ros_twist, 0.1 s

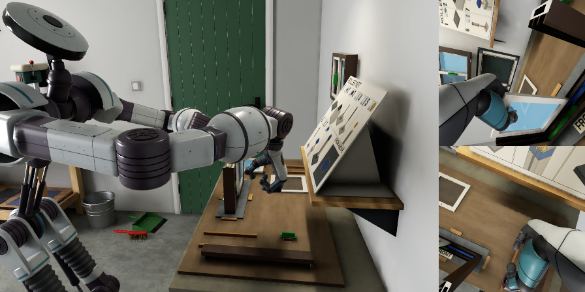R 737 65 196, -68 20 -71, 72 -2 -69, 21, tips 24 29 133, 25 87 135, 8 54 93. L 642 379 197, 10 68 -72, -100 7 -7, 0, tips 22 -48 152, 30 -65 154, 5 -66 153. Base. Camera 805 -997 653, -17 94 -28, 99 17 -4

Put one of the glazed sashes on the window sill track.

right_twist: {linear: {x: 0.000, y: 0.000, z: 0.000}, angular: {x: 0.00, y: 0.00, z: 0.00}}
right_gripper: {position: 0.021}
right_thumb: {thumb_x: 0.000, thumb_y: 0.000, thumb_z: 0.000}
right_index: {index_x: 0.000, index_y: 0.000, index_z: 0.000}
right_middle: {middle_x: 0.000, middle_y: 0.000, middle_z: 0.000}
left_twist: {linear: {x: 0.001, y: 0.021, z: -0.008}, angular: {x: -0.11, y: 0.00, z: 0.00}}
left_gripper: {position: 0.000}
left_thumb: {thumb_x: 0.000, thumb_y: 0.000, thumb_z: 0.000}
left_index: {index_x: 0.000, index_y: 0.000, index_z: 0.000}
left_middle: {middle_x: 0.000, middle_y: 0.000, middle_z: 0.000}
cmd_vel: {linear: {x: 0.000, y: 0.000}, angular: {z: 0.00}}
